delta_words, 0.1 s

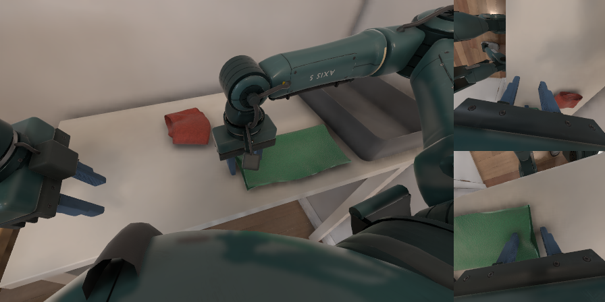R 39 357 263, 7 100 4, -95 8 -29, 45. L -205 271 145, 19 96 20, -26 -15 95, 40. Base. Head -23 49. Camera 1172, 0 76 65, 100 0 0

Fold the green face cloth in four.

R left 1 down 3 near 1 tipnear 1 tipleft 1 close 16 L right 0 tipaway 0 B500500500 E501500
